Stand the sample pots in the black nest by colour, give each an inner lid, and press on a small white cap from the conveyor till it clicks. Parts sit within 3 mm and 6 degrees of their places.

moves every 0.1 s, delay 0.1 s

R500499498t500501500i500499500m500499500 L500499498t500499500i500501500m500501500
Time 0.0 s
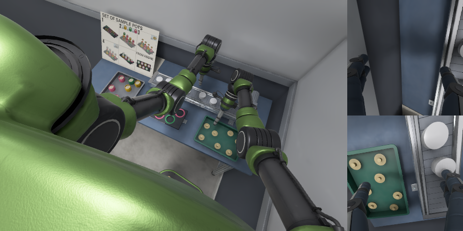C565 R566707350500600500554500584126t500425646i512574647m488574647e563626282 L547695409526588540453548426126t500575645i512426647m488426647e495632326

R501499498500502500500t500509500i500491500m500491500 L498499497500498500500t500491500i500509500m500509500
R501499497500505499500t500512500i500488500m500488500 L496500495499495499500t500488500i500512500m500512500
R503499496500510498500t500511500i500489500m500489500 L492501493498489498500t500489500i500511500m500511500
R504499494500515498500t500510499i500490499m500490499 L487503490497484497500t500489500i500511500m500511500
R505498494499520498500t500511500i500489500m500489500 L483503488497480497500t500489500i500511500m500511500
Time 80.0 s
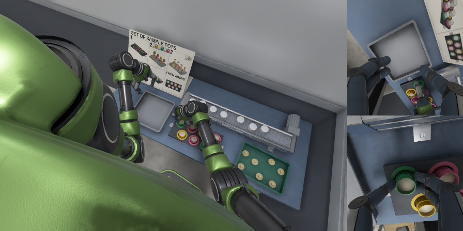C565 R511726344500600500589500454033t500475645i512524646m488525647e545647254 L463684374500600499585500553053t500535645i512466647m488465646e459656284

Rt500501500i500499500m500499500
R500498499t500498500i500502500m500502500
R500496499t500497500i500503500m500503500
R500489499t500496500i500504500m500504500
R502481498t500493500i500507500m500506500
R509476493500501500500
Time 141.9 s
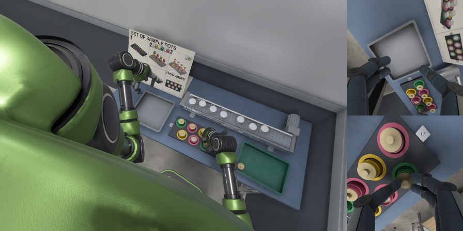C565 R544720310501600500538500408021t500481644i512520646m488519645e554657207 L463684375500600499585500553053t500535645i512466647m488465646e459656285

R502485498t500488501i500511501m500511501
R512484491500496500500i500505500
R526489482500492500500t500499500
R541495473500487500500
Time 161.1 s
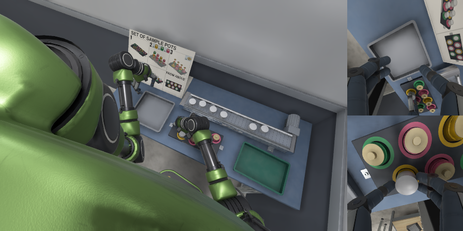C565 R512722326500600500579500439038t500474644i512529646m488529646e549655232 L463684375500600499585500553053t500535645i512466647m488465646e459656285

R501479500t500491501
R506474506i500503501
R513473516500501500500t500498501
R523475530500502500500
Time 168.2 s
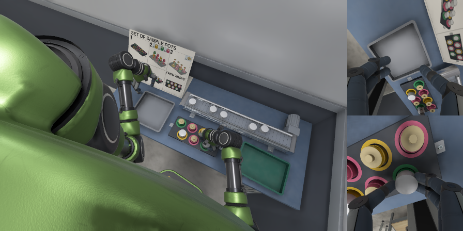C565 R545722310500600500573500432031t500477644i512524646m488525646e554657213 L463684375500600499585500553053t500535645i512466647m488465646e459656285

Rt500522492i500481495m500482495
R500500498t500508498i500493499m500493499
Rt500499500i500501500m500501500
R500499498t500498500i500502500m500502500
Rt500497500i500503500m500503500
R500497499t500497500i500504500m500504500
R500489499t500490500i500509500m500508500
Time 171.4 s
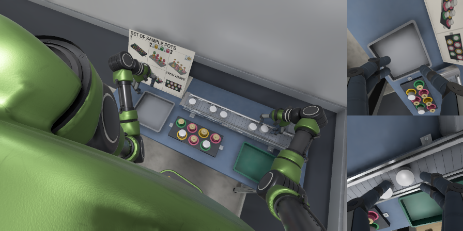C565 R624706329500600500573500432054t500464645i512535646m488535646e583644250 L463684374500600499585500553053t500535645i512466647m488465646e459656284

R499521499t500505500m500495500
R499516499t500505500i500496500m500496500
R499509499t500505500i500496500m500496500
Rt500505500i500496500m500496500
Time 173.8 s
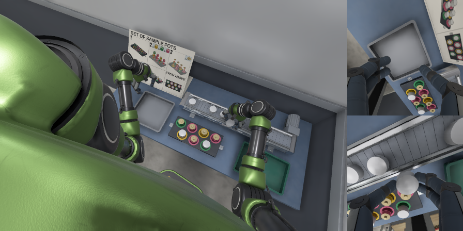C565 R573706336501600500574499433031t500478644i512525647m488527646e562652241 L463684374500600499585500553053t500535645i512466647m488465646e459656284

R431507508
R431507508
R431507508
R431507508
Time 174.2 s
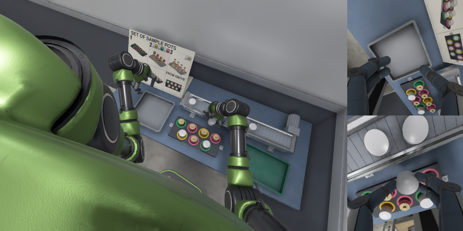C565 R549709339501600499574499433031t500478644i512525647m488527646e556653241 L463684374500600499585500553053t500535645i512466647m488465646e459656284

R431507508t500526489i500474490
R432508508
R437507507
R446506506
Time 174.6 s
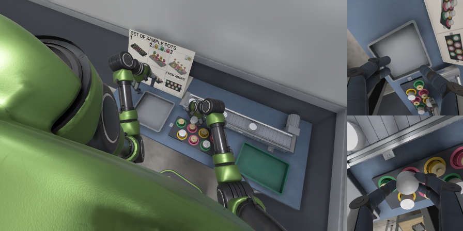C565 R525712342501600499574499433031t500478644i512525646m488527646e550652244 L463684374500600499585500553053t500535645i512466647m488465646e459656284

R459504504
R473503502
R486501500
hold
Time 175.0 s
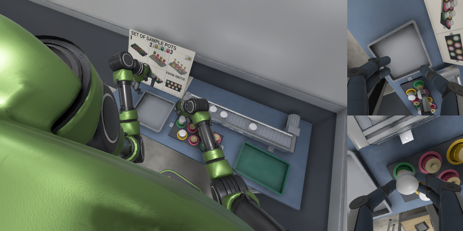C565 R512713344500600500574499433031t500478644i512525646m488527646e546650248 L463684374500600499585500553053t500535645i512466647m488465646e460656284

hold
hold
hold
R500507499499500499500
R499515500498500497500
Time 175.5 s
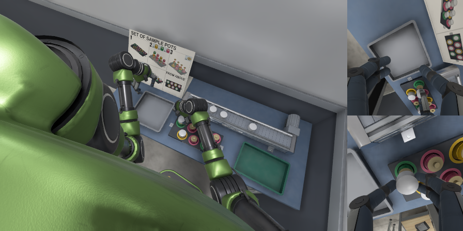C565 R511713344500600500574500433031t500478644i512525646m488527646e545650249 L463684374500600499585500553053t500535645i512466647m488465646e459656284

R499518500
R500517500
R501515499
R501514499
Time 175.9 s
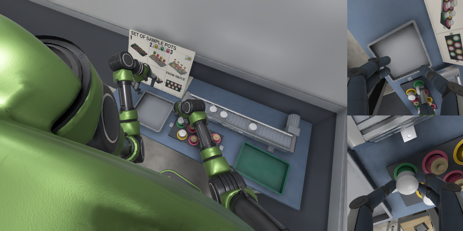C565 R511719344503600498574496433031t500478644i512525646m488527646e544648251 L463684374500600499585500553053t500535645i512466647m488465646e459656284

R501513499
R500512499
R501514498
R501515498t500528487i500477492m500476492
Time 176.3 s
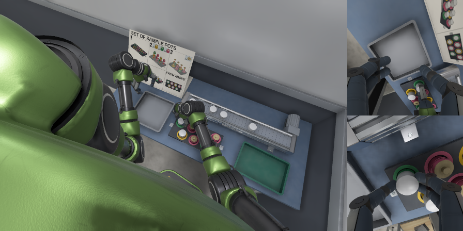C565 R511722345503600498574497433031t500478644i512525646m488527646e544648253 L463684375500600499585500553053t500535645i512466647m488465646e459656285

R501514498
R501513497
R501507497
R502501497
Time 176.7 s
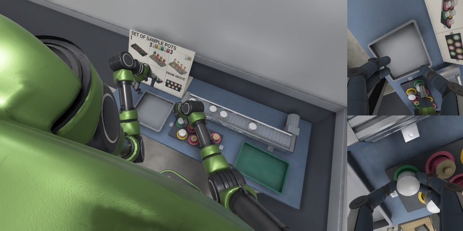C565 R511723346503600498574497433031t500480643i512526646m488528646e544648254 L463684375500600500585500553053t500535645i512466647m488465646e460656286

R502500497
hold
hold
hold
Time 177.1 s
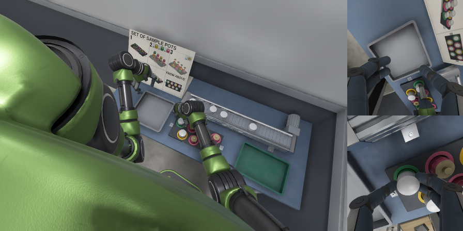C565 R511722345503600498574496433031t500479643i512526646m488528646e544648252 L463684375500600499585500553053t500535645i512466647m488465646e459656285

hold
hold
R501501497t500514495i500487497m500487497
R501500497t500501500i500499500m500499500
R501499497t500499500i500501500m500501500
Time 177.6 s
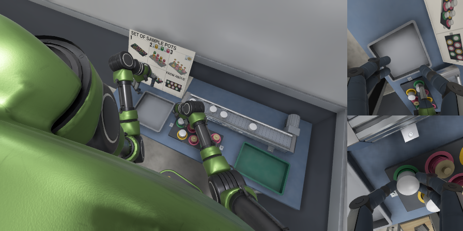C565 R511722345503600498574497433032t500479643i512527646m488528646e544648252 L463684375500600499585500553053t500535645i512466647m488465646e459656284

R501499498t500498500i500503500m500503500
R501498498t500497500i500504500m500504500
R500496499t500490500i500508500m500508500
R500488499t500487501
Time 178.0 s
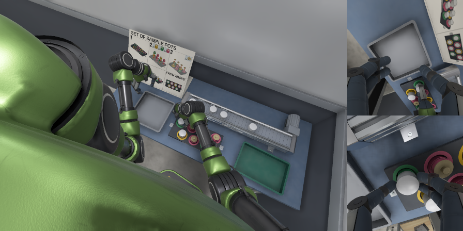C565 R511722344503600498574497433039t500475644i512530646m488531646e544648252 L463684374500600499585500553053t500535645i512466647m488465646e459656284

R502480499t500490501i500504500m500503500
R513472502500499500500t500495501
R527470506500497501500
R544473512500495501500t500499501
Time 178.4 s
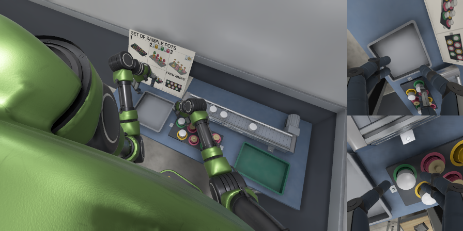C565 R513715345503600498574497433054t500464645i512535646m488536646e545649251 L463684374500600499585500553053t500535645i512466647m488465646e460656284

R557478516501494501500
R564484518501493501500
R567488519501493501500
R567491519501493501500
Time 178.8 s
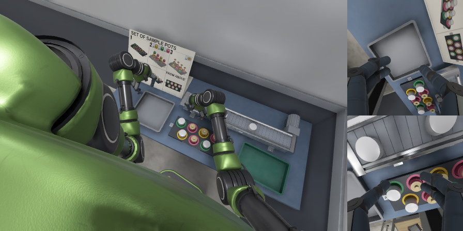C565 R532708351501600499579499439055t500463646i512535646m488536646e550648253 L463684374500600499585500553053t500535645i512466647m488465646e459656284

R565493518501493501500
R555495515501494501500
R542496511
R525498506500498500500
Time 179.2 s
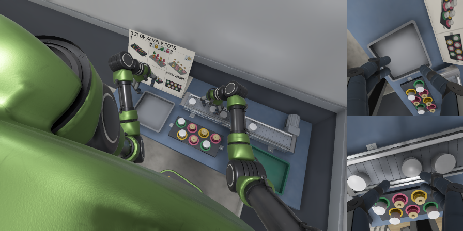C565 R552706357500600500584500445055t500463646i512535646m488536646e558644261 L463684374500600499585500553053t500535645i512466647m488465646e459656284

hold
hold
hold
hold
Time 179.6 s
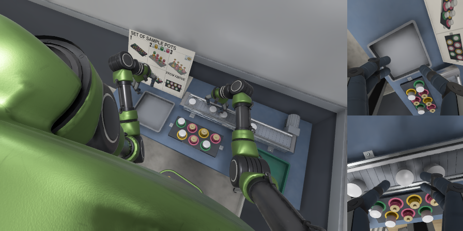C565 R557706359500600500584500446055t500463646i512535646m488536646e560642263 L463684374500600499585500553053t500535645i512466647m488465646e459656284

hold
R500510498t500504500i500496500m500496500
R499519499t500505500i500495500m500495500
R499521499t500505500
R499515499t500505500i500495500m500496500
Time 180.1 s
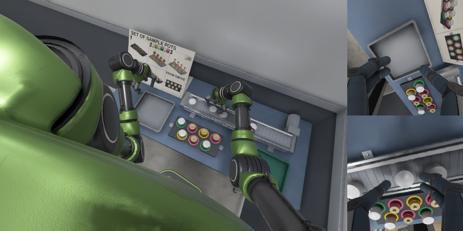C565 R557709359500600500584500446050t500466646i512533646m488533646e560642264 L463684374500600499585500553053t500535645i512466647m488465646e459656284

R500508498t500505500i500495500m500496500
R500503498t500505500m500496500
Rt500505500i500496500m500496500
Rt500505500i500496500m500496500
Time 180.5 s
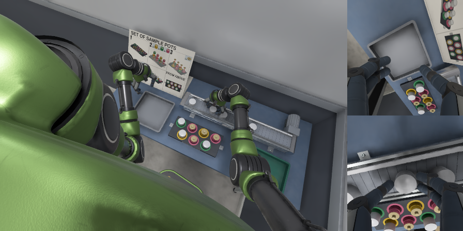C565 R556713359500600500584500446040t500471646i512527646m488529646e560641264 L463684374500600499585500553053t500535645i512466647m488465646e459656284

Rt500505500i500496500m500496500
Rt500500499i500501500m500496500
R500496499t500506498i500496499
R500491499t500518493i500487496m500488496
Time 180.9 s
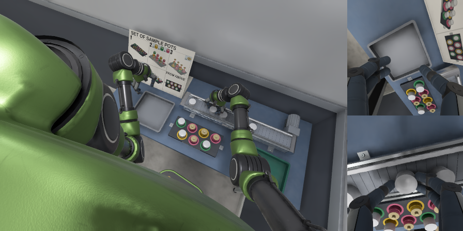C565 R556713359500600500584500446035t500474646i512526647m488526647e560641265 L463684374500600499585500553053t500535645i512466647m488465646e459656284

R500485499t500528488i500479493m500481493
R501480497t500521492i500482495m500484495
R501480489m500483495
R502484479
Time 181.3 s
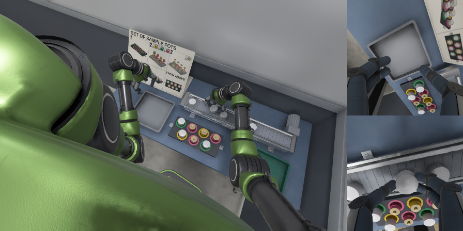C565 R556708359500600500584500446031t500477644i512526646m488526646e560642264 L463684374500600499585500553053t500535645i512466647m488465646e459656284

R503491462
R504498447t500522492i500480494m500481494
R505504435t500525490i500477492m500479493
R505508431t500527488i500475491m500476492
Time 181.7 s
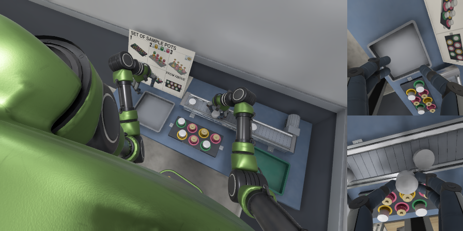C565 R557705346500600501584500446031t500477644i512525646m488526646e559648253 L463684374500600499585500553053t500535645i512466647m488465646e459656284

R505513434
R504516442
R503517459
R502516475
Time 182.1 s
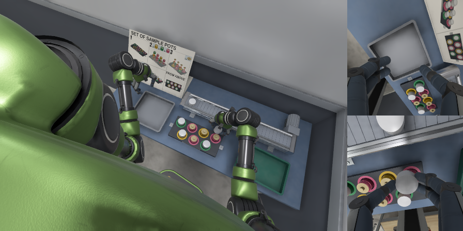C565 R559710325500600501584500446031t500477644i512525646m488525646e557655232 L463683375500600499585500553053t500535645i512466647m488465646e459656285

R501511489
hold
hold
hold
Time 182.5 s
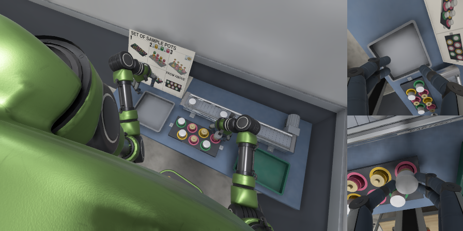C565 R560713321500600500584500446031t500477644i512525646m488525646e556656226 L463684375500600499585500553053t500535645i512466647m488465646e459656285

hold
hold
R499507499500500499500
R499515499
R499519499
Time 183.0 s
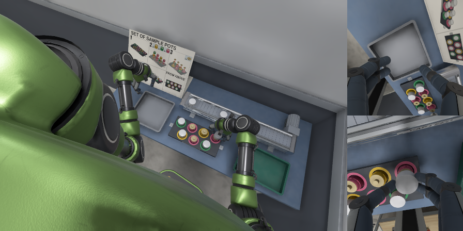C565 R559714321500600500584500446031t500477644i512525646m488525646e556656227 L463684375500600499585500553053t500535645i512466647m488465646e459656285

R500517499
R500515499
R500514498500500500500
R500513498
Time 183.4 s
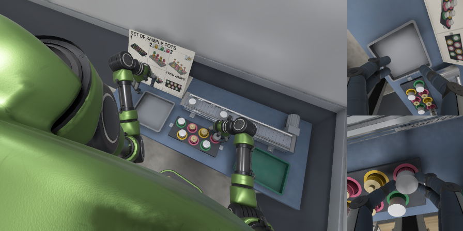C565 R559721321501600500584499446031t500477644i512525646m488525646e556656227 L463684375500600499585500553053t500535645i512466647m488465646e459656284

R500512498
R500514498
R500515498t500528488i500476492m500477492
hold
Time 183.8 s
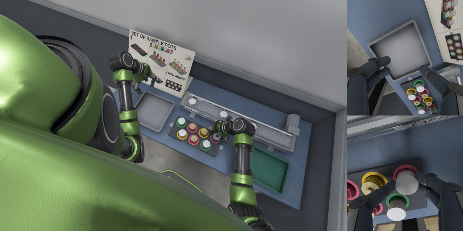C565 R560723322501600500584499446031t500477644i512525646m488525646e557656229 L463684375500600499585500553053t500535645i512466647m488465646e460656286

R500513498
R500507498
R500501498
R500501498
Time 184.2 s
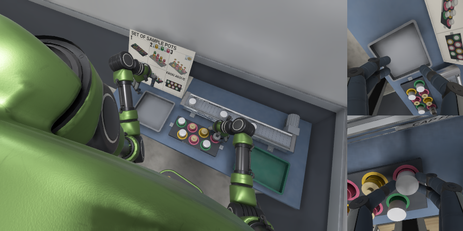C565 R560722322502600500584499446031t500478644i512526646m488526645e557656229 L463684375500600500585500553053t500535645i512466647m488465646e460656286

R500501498
hold
hold
R500501498t500521492i500482495m500482495
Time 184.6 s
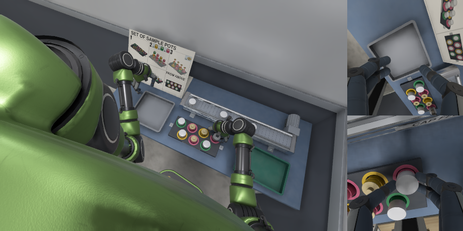C565 R559722321501600500584499446031t500478644i512526646m488526646e556656227 L463683375500600499585500553053t500535645i512466647m488465646e459656285

R500500498t500507498i500494499m500494499
Rt500499500i500501500m500501500
R500499498t500498500i500502500m500502500
Rt500497500i500503500m500503500
R500496498t500497500i500504500m500504500
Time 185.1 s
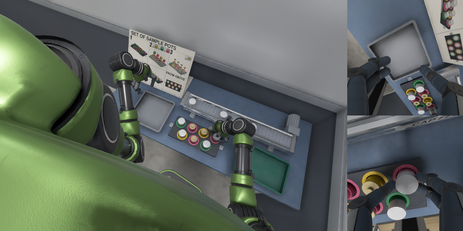C565 R559722321501600500584499446035t500475644i512527646m488527646e556656227 L463684375500600499585500553053t500535645i512466647m488465646e459656285

R500489498t500490500i500508500m500509500
R502480499t500490501i500506500m500506500
R509475501500498500500
R519473503500497500500
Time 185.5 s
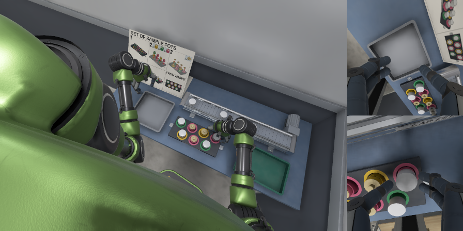C565 R559719321501600500584499446049t500467644i512533646m488534646e556656227 L463684375500600499585500553053t500535645i512466647m488465646e459656285

R536475508500496500500m500501501
R552478511500495500500
R563483514500494500500
R567487514500493500500
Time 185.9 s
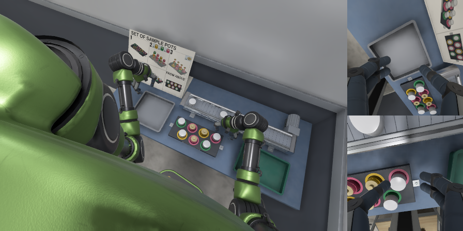C565 R570710323501600500586499450054t500464645i512535646m488536647e559655232 L463684375500600499585500553053t500535645i512466647m488465646e459656285

R568491514500493500500
R567493513500493500500
R560494512500494500500
R551495510500495500500
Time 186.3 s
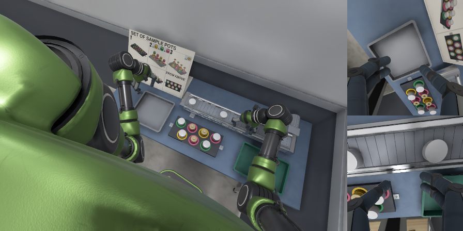C565 R592707328500600500590500457054t500464645i512535646m488536647e569651243 L463684374500600499585500553053t500535645i512466647m488465646e459656284

R538496507
R525498505500498500500
R513499502
R505499500
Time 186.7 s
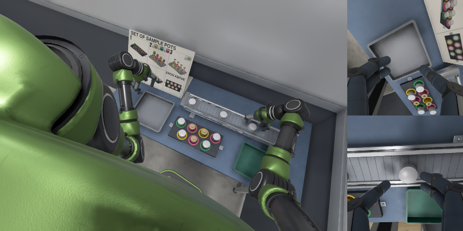C565 R607706332500600500592500461054t500464645i512535646m488536647e577645251 L463684374500600499585500553053t500535645i512466647m488465646e459656284

hold
hold
hold
hold
R500510499t500505501i500496501m500495500
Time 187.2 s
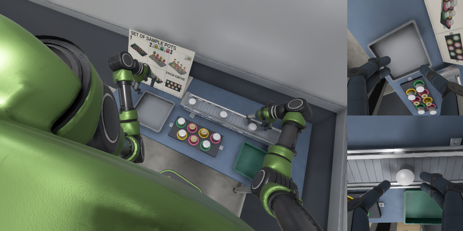C565 R608706332500600500592500462054t500464645i512535646m488536647e578645252 L463684374500600499585500553053t500535645i512466647m488465646e459656284

R499519499
R499521499t500505500i500495500m500495499
R499516500t500506500i500495500m500495500
R500508499t500506500i500495500m500495500
